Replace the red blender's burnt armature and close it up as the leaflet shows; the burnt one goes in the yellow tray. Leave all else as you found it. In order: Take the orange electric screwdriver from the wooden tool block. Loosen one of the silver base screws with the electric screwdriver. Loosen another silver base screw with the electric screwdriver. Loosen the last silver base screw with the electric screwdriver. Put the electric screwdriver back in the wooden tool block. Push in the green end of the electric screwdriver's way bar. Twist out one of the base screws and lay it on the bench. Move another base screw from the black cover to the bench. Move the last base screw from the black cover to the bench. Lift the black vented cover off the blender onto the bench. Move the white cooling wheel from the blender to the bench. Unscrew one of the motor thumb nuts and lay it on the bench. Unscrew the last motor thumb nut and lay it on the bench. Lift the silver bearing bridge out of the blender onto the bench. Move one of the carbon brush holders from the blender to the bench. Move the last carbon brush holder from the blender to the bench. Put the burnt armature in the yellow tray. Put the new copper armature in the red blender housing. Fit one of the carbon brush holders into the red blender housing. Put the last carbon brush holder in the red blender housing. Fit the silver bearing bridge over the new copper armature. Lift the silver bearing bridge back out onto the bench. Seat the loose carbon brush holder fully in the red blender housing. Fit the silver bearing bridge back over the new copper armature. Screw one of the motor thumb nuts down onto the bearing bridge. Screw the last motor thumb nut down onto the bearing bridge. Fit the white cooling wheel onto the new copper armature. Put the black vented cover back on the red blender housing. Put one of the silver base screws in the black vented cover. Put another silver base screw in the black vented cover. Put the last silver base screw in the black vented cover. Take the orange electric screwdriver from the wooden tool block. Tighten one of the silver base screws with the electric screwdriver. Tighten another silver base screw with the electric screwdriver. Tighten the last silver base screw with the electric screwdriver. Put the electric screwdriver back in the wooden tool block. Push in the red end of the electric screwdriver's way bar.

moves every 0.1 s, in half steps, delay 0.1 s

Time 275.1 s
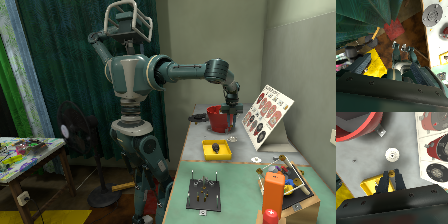C518 R582613506500600500598500479017e547530446 L444512621499600500569501428110e373479622

R492444582499500498500
R490456590
R491466595
R492476596e541568576
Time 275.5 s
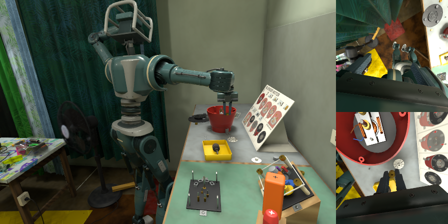C518 R580602523500600500598500479017e552540452 L444512621499600500569501428110e373479622

R489488596
R489500589
R493520562
R498532533
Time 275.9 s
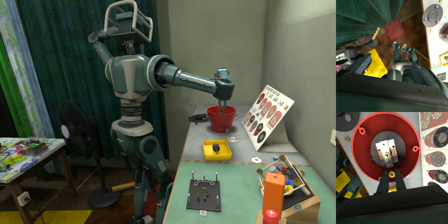C518 R578600543500600500598500479017e560553469 L444512621499600500569501428110e372479622

R498526511
R499510503
hold
hold
R500502500
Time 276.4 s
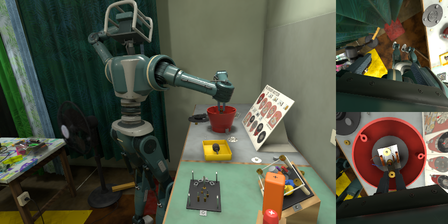C518 R578604545500600500598500479017e561557473 L444512621499600500569501428110e372479622

R501506497
R501510497
R502512499
R501512502
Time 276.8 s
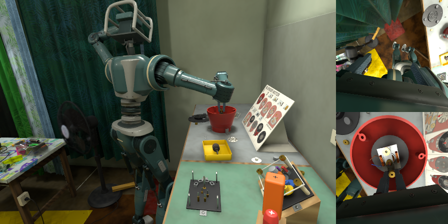C518 R578606545500600500598500479017e560557472 L444512621499600500569501428110e372479622

R500500500
hold
hold
hold
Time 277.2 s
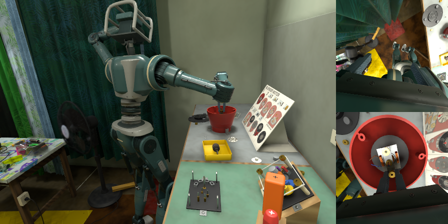C518 R578606545500600500598500479017e560557472 L444512621499600500569501428110e372479622

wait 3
R501500502
R499502503
hold
R498504501
R499504498
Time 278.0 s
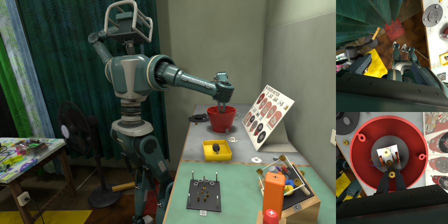C518 R578606545500600500598500479017e560557473 L444512621499600500569501428110e372479622

hold
R501502497
R501504497
R502504499
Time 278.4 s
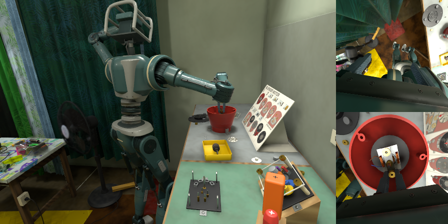C518 R578607545500600500598500479017e560557472 L444512621499600500569501428110e372479622

R503504501
R503504501
R501502502
R501502502
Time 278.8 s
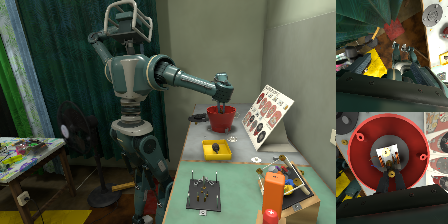C518 R578608545500600500598500479017e560558473 L444512621499600500569501428110e372479622

R498504501
R500504500
hold
R502504499
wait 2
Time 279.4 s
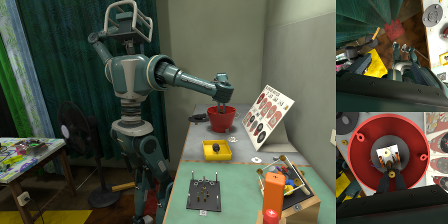C518 R578608545500600500598500479017e560558472 L444512621500600500569501428110e372479622

R500500500
hold
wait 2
R500500500500500500510
R500500500500500500504
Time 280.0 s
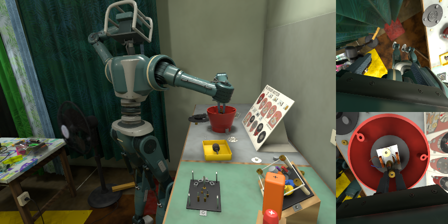C518 R578608545500600500598500479017e560558472 L444512621499600500569501428110e372479622

hold
hold
hold
hold
hold
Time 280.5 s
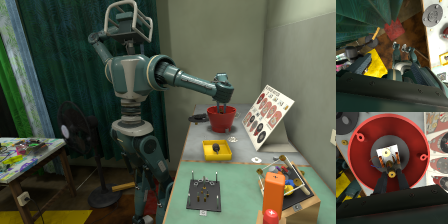C518 R578608545500600500598500479026e560558472 L444512621499600500569501428110e372479622

hold
R501500504
R500500514
R496498512
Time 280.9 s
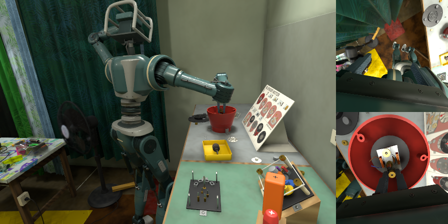C518 R578608546500600500598500479021e560558473 L444512621499600500569501428110e372479622

R490498485
R490498463
R501500466
R513500491
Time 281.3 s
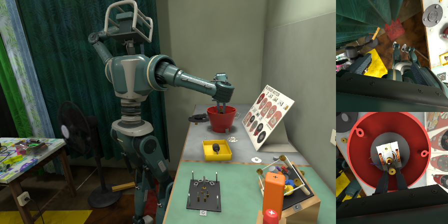C518 R577607542500600500598500479021e560557470 L444512621499600500569501428110e373479622

R519500526
R513500544
R503500537
R489500509
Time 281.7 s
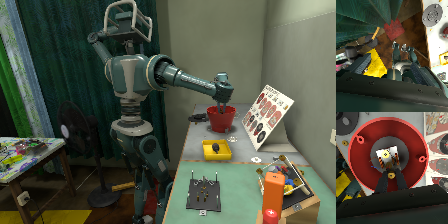C518 R579607547500600500598500479021e560558474 L443512621500600500569501428110e372479622

R483500475
R490498456
R501500466
R513500491
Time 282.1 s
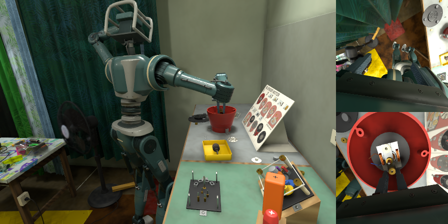C518 R577607542500600500598500479021e560557470 L444512621499600500569501428110e373479622

R518500527
R513500544
R503500537
R489500509
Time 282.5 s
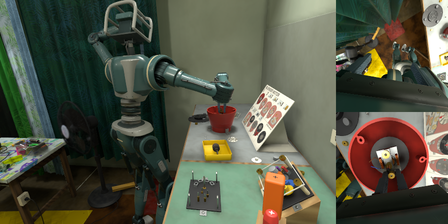C518 R579607547500600500598500479022e560558474 L444512621500600500569501428110e372479622

R483500475
R490500456
R501500466
R513498491
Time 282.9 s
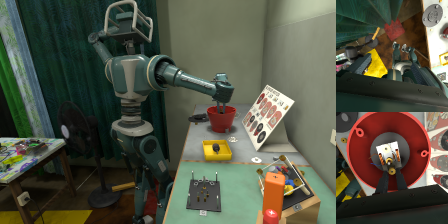C518 R577607542500600500598499479021e560557470 L444512621499600500569501428110e373479622

R518500527
R513500544
R503500537
R489500509
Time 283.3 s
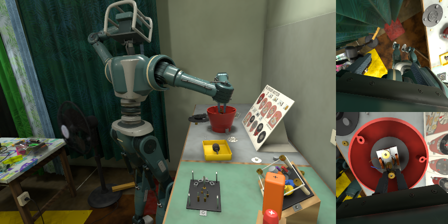C518 R579607547500600500598500479021e560558474 L444512621500600500569501428110e372479622

R483500475
R490500456
R501500466
R513500491
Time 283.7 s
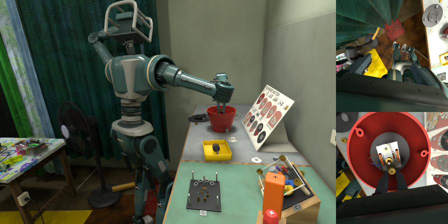C518 R577607542500600500598500479021e560557470 L444512621499600500569501428110e373479622

R518500527
R513500544
R503498537
R489498509502500499500
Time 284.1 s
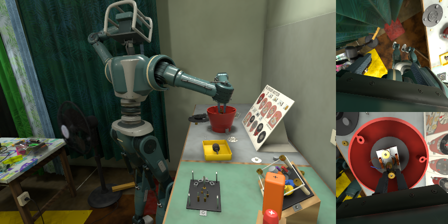C518 R579607547500600500598500479022e560558474 L444512621500600500569501428110e372479622

R483500475
R490500456
R501500466
R513500491
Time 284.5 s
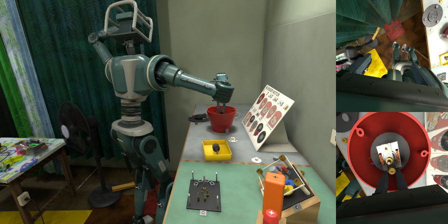C518 R577607542500600500598500479021e560557470 L444512621499600500569501428110e373479622

R518500527
R513500544
R503500537
R491500508
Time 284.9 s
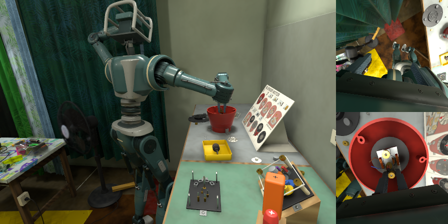C518 R579607547499600500598501479022e560558474 L444512621500600500569501428110e372479622

R483500475
R489500462
R499500484
R508500509
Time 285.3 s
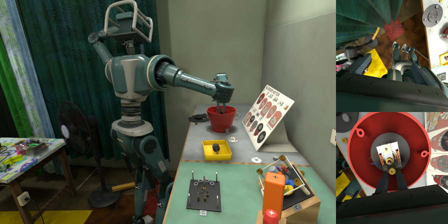C518 R577607543500600500598500479021e560557470 L444512621499600500569501428110e373479622

R509500513
hold
hold
hold
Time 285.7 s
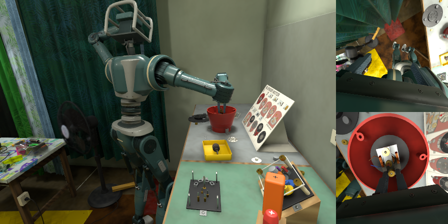C518 R578607545500600500598500479021e560558472 L444512621499600500569501428110e372479622

R497500514
R495500522
R492500496
R491500465
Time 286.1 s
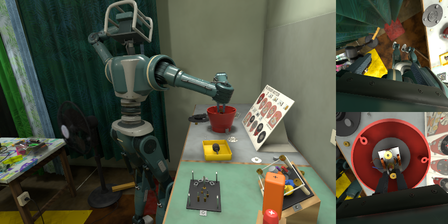C518 R578607547500600500598500479022e560559474 L444512621499600500569501428110e372479622

R499500462
R512500485
R518500519
R514500543
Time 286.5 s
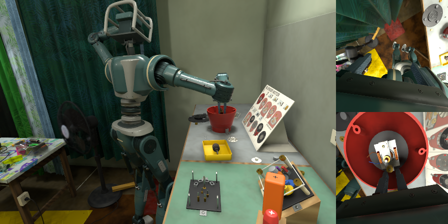C518 R578607543499600500598501479022e560557471 L444512621500600500569501428110e372479622

R504500538
R493500514
R485500481
R487500458
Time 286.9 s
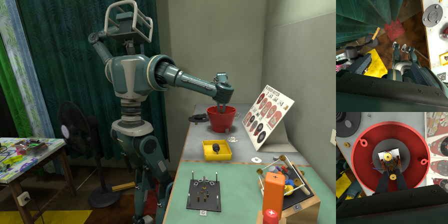C518 R578607547500600500598500479021e561559475 L444512621499600500569501428110e372479622

R500500464
R512500485
R518500519
R514500543
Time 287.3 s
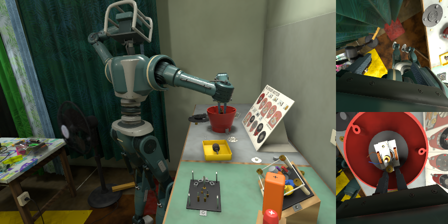C518 R578607542500600500598500479022e559556469 L444512621499600500569501428110e372479622

R505500540
R492500517
R485500481
R486500457
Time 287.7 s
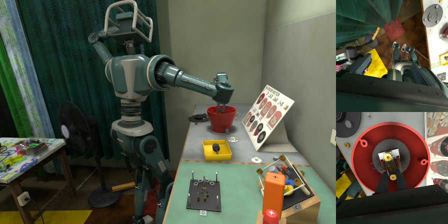C518 R578607548500600500598500479021e561559475 L444512621499600500569501428110e372479622

R499500462
R512500485
R519500521
R514500543
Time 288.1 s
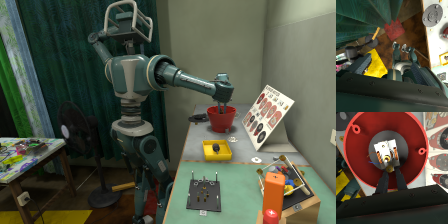C518 R578607542500600500598500479022e559556469 L444512621499600500569501428110e372479622

R505500540
R491500515
R485500481
R489498457
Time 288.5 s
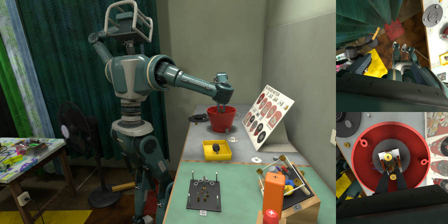C518 R578607548500600500598500479022e561559475 L444512621499600500569501428110e372479622

R498500461
R512500485
R519500521
R513500542
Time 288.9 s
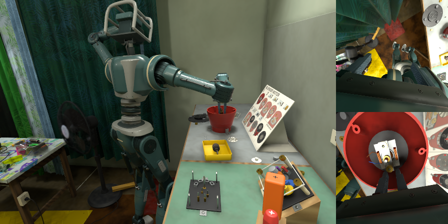C518 R578607542500600500598500479022e559556469 L444512621500600500569501428110e372479622

R508498526
R497500499501494497500
R496500486499452498500
R497500492500416500487
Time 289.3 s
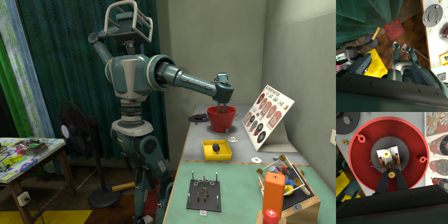C518 R578607545500600500599500485021e560558473 L444512621499600500569501428110e372479622

R500500500500434500500
R500500500500472500500
hold
hold
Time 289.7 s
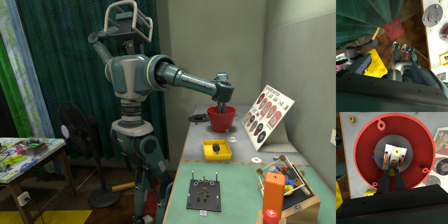C518 R578607545500600500597500522017e560557472 L444512621499600500569501428110e372479622

hold
R500500500500522500500
R500500500500546500500
R501500502500558500500
R501500502500558500500
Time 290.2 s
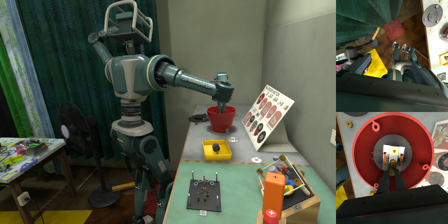C518 R578607545500600500600500502016e560558472 L444512621499600500569501428110e372479622

R503500501500560500500
R503500501500556500500
R500500500500486500500
hold
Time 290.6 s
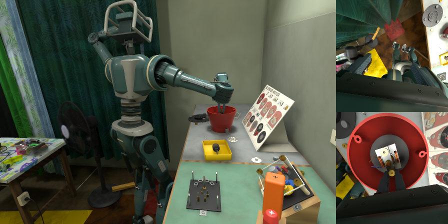C518 R578607545499600500594501467016e560558472 L444512621499600500569501428110e372479622

hold
hold
hold
R500500500500520500500
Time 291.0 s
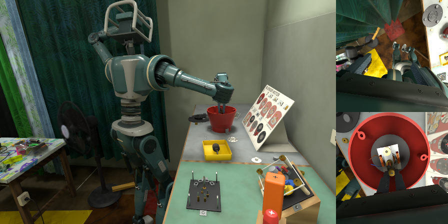C518 R578607545499600500598501481016e560558472 L444512621499600500569501428110e372479622

R500500500500544500500
R500500500500558500500
R501500502500556500500
R503500501500538500500
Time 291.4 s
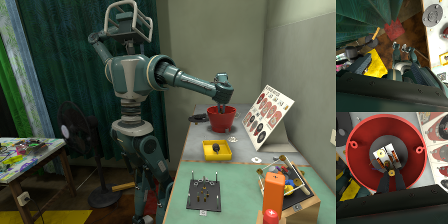C518 R578607545499600500589501454017e560559472 L444512621499600500569501428110e372479622

hold
R502500499
hold
R502500499500502500510
